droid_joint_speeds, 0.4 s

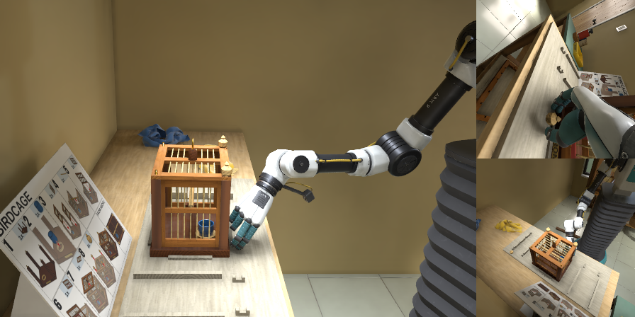R joints 13 20 81 39 -53 -71, 537 -347 33, 37 -29 -88, 62 78 0, 37, tips 15 21 124, 23 72 125, 7 73 125, -10 40 66, -21 39 60. Torso joints 446. Base. Camera 981 560 621, -40 -85 -34, -91 41 5

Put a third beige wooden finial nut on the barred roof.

[0.00, 0.00, 0.01, 0.00, 0.00, 0.01, 0.71, 0.000, 0.012, 0.000, 0.001, -0.012, -0.001, 0.000, -0.012, 0.000, 0.000, 0.000, 0.000, 0.000, 0.000, 0.000, 0.000, 0.000, 0.000, 0.000]
